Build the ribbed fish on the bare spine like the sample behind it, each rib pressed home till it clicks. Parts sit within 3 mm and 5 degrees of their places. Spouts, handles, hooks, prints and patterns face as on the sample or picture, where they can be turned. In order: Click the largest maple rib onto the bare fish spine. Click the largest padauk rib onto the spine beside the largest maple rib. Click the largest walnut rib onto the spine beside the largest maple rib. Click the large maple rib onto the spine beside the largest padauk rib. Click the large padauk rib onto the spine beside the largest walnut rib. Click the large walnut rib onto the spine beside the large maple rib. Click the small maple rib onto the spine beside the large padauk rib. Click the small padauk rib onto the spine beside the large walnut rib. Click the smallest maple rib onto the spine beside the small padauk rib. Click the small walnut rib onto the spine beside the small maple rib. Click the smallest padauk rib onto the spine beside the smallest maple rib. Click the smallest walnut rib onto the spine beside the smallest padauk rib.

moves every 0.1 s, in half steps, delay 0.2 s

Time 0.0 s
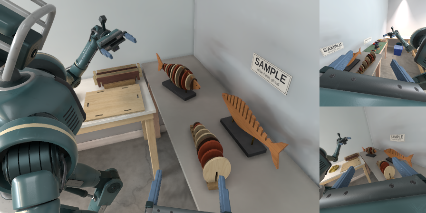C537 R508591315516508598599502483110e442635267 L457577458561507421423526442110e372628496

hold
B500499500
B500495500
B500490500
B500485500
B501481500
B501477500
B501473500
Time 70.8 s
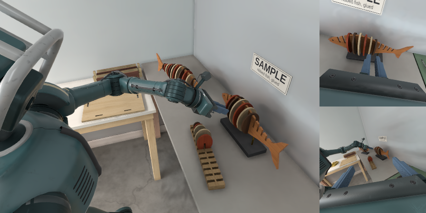C537 R534591259516508598599502484110e469635212 L545622404582555516519500402013e441607440

L410542495500512500500
L436566496500510502500
L466574496500506502500
L490560499
L502538500
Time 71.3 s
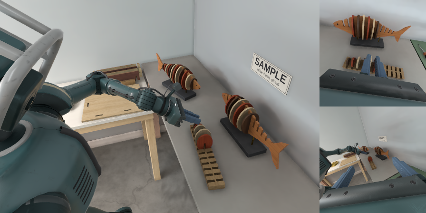C537 R534591259516508598599502484110e469635212 L525634403583555509511500401013e423610447

L504516500
hold
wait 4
L500502500
hold
hold
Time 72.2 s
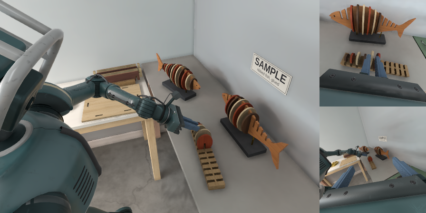C537 R534591259516508598599502484110e469635212 L526639403583555509511500401013e422612446

hold
L502512500498502500500
L506524500
L510536503
L514540501
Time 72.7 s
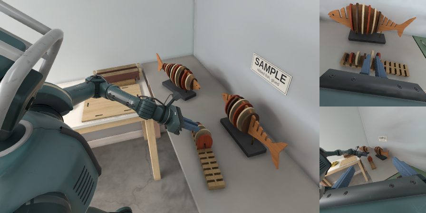C537 R534591259516508598599502484110e469635212 L526642403583555508510499400013e422613446

L512538501
L508528502500500498500
L504516500
hold
L500500500
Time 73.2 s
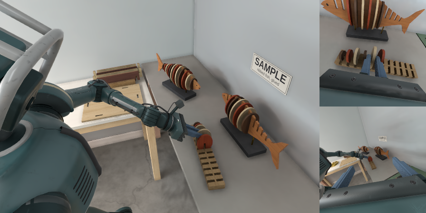C537 R534591259516508598599502484110e469635212 L529650403584554508510499400013e422617444

hold
L500500500500500500487
L500500500
hold
hold
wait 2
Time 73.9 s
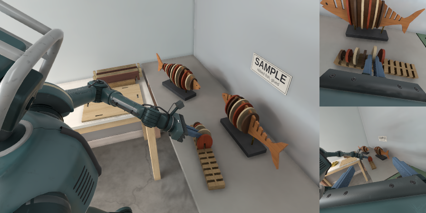C537 R534591259516508598599502484110e469635212 L529650403584554508509499400006e422617444

L500496500
L500482500
L500462500
L500444500
L502428502
L504414506500498500500
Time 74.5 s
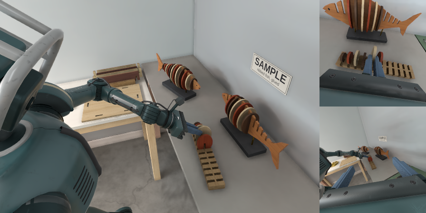C537 R534591259516508598599502484110e469635212 L529641403584554508509499400006e423614445

L509402513500494500500
L521400521502492500500
L532404534502492500500
L547420549500492500500
L560438562500490500500
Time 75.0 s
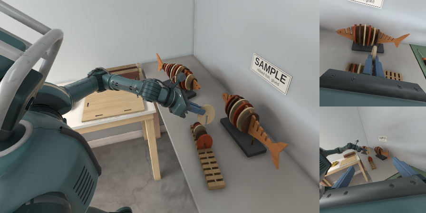C537 R534591259516508598599502484110e469635212 L533618408583554512514500401006e429603447

L570460574500490500500
L573480579500492498500
L575492581500492498500
L575502579500490500500
L574508577500492500500
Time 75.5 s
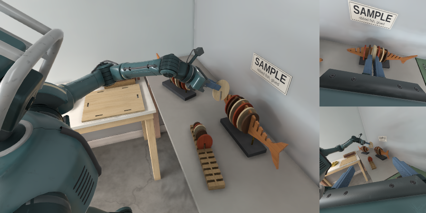C537 R534591259516508598599502484110e469635212 L551608428582555518522499403006e439598444

L568516570502494498500
L543526547
L519532521
L506524506
hold
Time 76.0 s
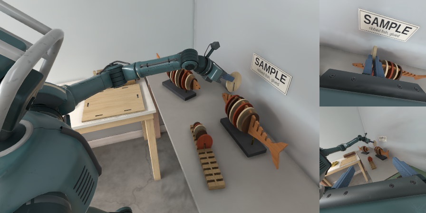C537 R534591259516508598599502484110e469635212 L565613442581554522527500404006e447598439

hold
hold
hold
L498512500
L498524498498500500500
L498540498
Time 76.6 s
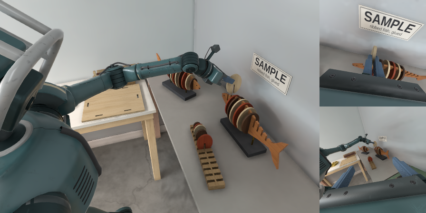C537 R534591259516508598599502484110e469635212 L565616442581554522527500404006e447599439

L500548498
L500550500
L500542500
L500534500
L500526500500500502500
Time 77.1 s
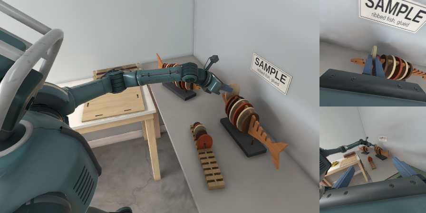C537 R534591259516508598599502484110e469635212 L565626442581554522527499404006e446604438

L500516500
hold
hold
hold
L500514500
L500528500
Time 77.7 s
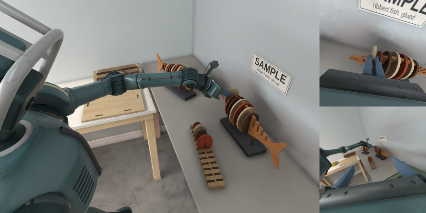C537 R534591259516508598599502484110e469635212 L565630442581555522527499404006e446606438

L500534500
L498532500
L498526500
L500524500
L500530500498500506500
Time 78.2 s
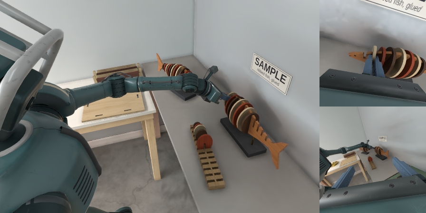C537 R534591259516508598599502484110e469635212 L565637442581555522527499404006e446609437

L498548500497500510500
L498562500497500514500
L496576500495500518500
L496580500
hold
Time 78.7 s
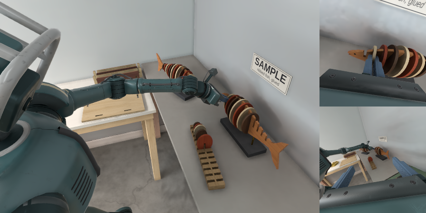C537 R533591259516508598599502484110e468635212 L565638442581554522527499404006e446609436

hold
hold
L498548500497500512500
L498526500500500506500
L500510500500500502500
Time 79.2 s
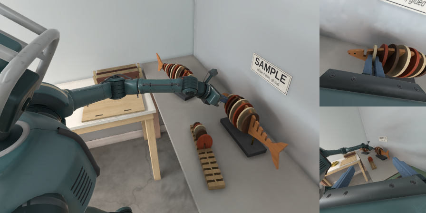C537 R533591259516508598599502484110e468635212 L565639442581555522527499404006e446610436

L500496500500500500500
L500494500
L500494500500500498500
hold
hold
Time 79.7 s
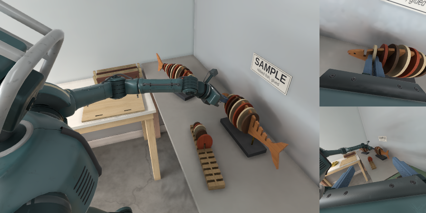C537 R534591259516508598599502484110e469635211 L565639442580555522527499404006e446610437

L500494500500500498510
L500494500500500498507
hold
hold
L498500500
L494486498
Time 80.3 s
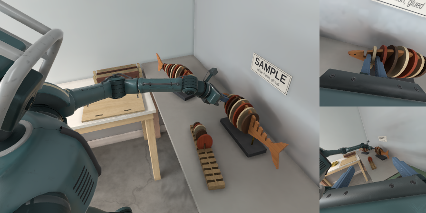C537 R534591259516508598599502484110e469635212 L565638442581554522527499404013e446609437

L490468497
L486452497
L482444493
L467450476500502500500
L452464457500504500500
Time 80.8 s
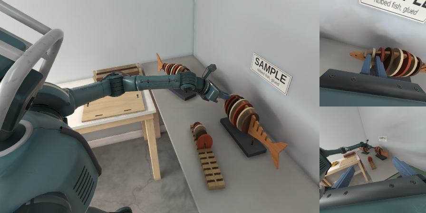C537 R534591259516508598599502484110e469635212 L563630441581554522527499404013e443606439

L439478440500506500500
L432490426500508500500
L431498422500508502500
L429500420500508502500
L429504420500508500500
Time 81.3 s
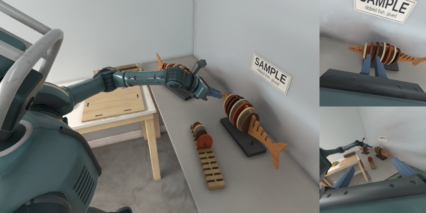C537 R534591259516508598599502484110e469635212 L546623425582554518521500402013e433605445

L431512420500510500500
L435522420500510500500
L440536424500510502500
L456556435498508502500
L475570452498506500500
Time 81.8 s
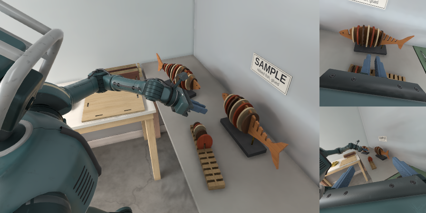C537 R534591259516508598599502484110e469635212 L528627404583554511513500401013e426608446

L494566472500504500500
L505546490
L504524498
hold
hold
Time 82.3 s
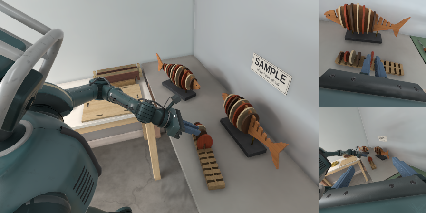C537 R534591259516508598599502484110e469635212 L526640397583555509510500401013e425615444

hold
L504514500
L510528501
L512540501
L514544501
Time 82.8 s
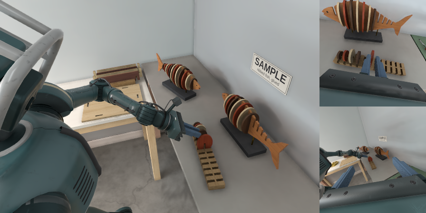C537 R534591259516508598599502484110e469635212 L527645397583555508510500401013e426617443

L512542503
L510532501
L504518500
hold
hold
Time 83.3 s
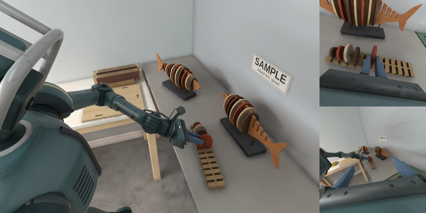C537 R534591259516508598599502484110e469635212 L529653397583555508510500401013e426621441

hold
L502500500500502500487
hold
hold
hold
hold
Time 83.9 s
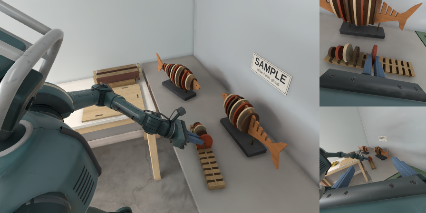C537 R534591259516508598599502484110e469635212 L529653397583555508509500400007e426621441

hold
L500496500
L500484500
L500466500
L500446500500498500500
L502430500
L506416500500496500500
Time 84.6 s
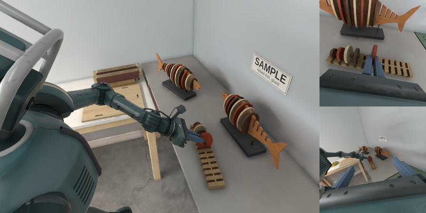C537 R534591259516508598599502484110e469635212 L529646397583555508510500400006e427618442

L514404503500494500500
L526404504500494500500
L540408506500492500500
L558422505500492500500
L576436507500492500500
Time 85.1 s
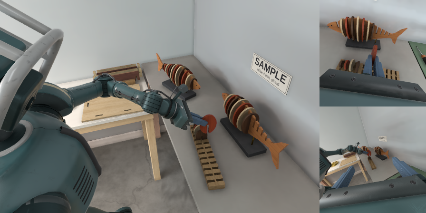C537 R534591259516508598599502484110e469635212 L535622398583555512515500401006e437608442

L588458507500492500500
L596478508500490498500
L602494508500490498500
L602502508500492498500
L598508508500494500500
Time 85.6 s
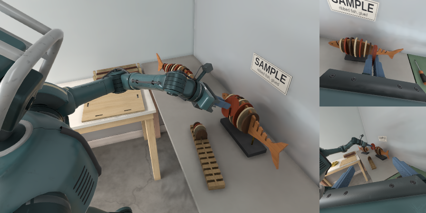C537 R534591259516508598599502484110e469635212 L558612400581555519523499403006e455602432

L588516507
L556526505502498498500
L522532503
L504524502
hold
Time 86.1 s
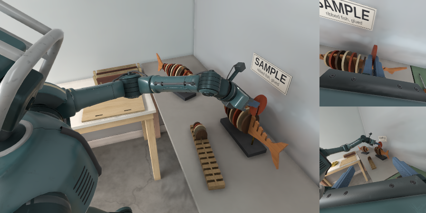C537 R534591259516508598599502484110e469635212 L576616401581555522526500404006e465601421

hold
hold
L498510500
L498522498
L498538498
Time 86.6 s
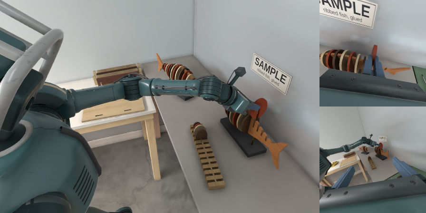C537 R534591259516508598599502484110e469635212 L576618402581555522526500404006e465602421

L500548498
L500550500
L500540500498500500500
L500532500
L500524500500500502500
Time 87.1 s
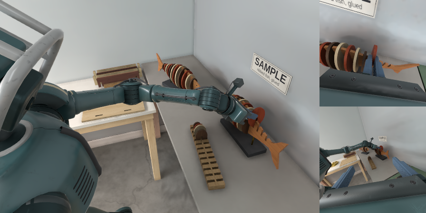C537 R534591259516508598599502484110e469635212 L576630401581555522526499404006e464608421

L500512500
L498504500
hold
hold
L500512500
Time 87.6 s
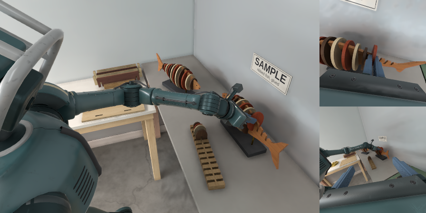C537 R534591259516508598599502484110e469635212 L576633401581555522526499404006e464609420

L500526500
L500530500
L500528500
L500524500
L498524500
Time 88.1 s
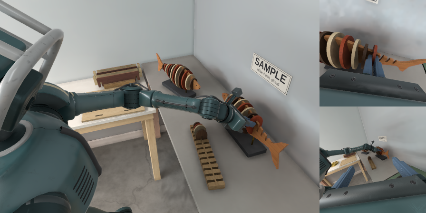C537 R534591259516508598599502484110e469635212 L576639401580555522526500404006e463611420

L498530500498500504500
L498548500497500512500
L498564500495500516500
L496576500495498518500
L496580500
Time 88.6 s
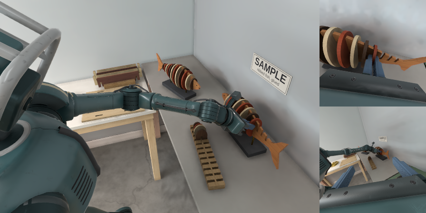C537 R533591259516508598599502484110e469635212 L576640401581555522526499404006e463612419

hold
L496580500495500518500
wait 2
L498552500497500512500
L498528500498500506500
L500510500500500502500
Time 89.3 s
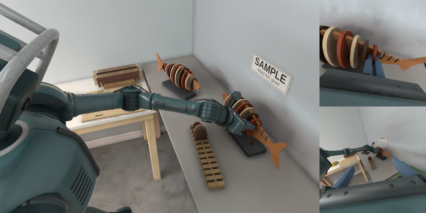C537 R533591259516508598599502484110e468635212 L576640401581555522526499404006e463613419

L500496500500500500500
L500494500
hold
hold
hold
L500494500500500498510
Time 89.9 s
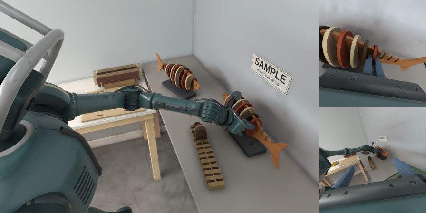C537 R534591259516508598599502484110e469635211 L576640401580555522526499404006e463612419

L500494500500500498507
hold
hold
L498502500
L494486500
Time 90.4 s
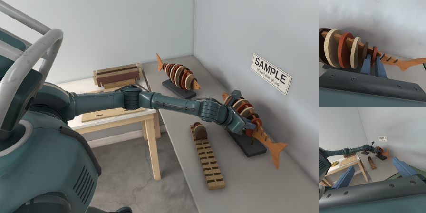C537 R534591259516508598599502484110e469635212 L576639401581554522526499404013e463612420

L490470497
L486452497
L480444497
L462450504
L441462512500502502500
